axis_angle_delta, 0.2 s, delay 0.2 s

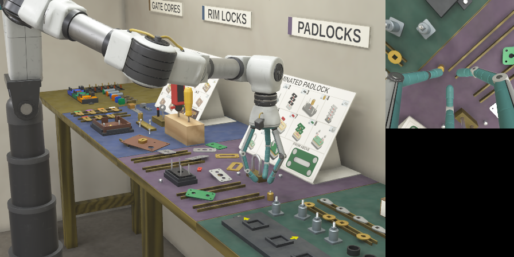R 581 -387 62, -1 0 -100, -39 92 0, 30, tips 0 -22 200, 18 11 199, -18 11 199. Base. Camera -129 -1791 628, 33 91 -26, 94 -34 -1

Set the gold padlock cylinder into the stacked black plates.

position: 1.3 -1.6 -0.2; rotation: -0.05 -0.06 -1.00 5.4; gripper: 3.0; thumb: 0.0 0.0 0.0; index: 0.0 0.0 0.0; middle: 0.0 0.1 0.0
base: 0.0 0.0 0.0
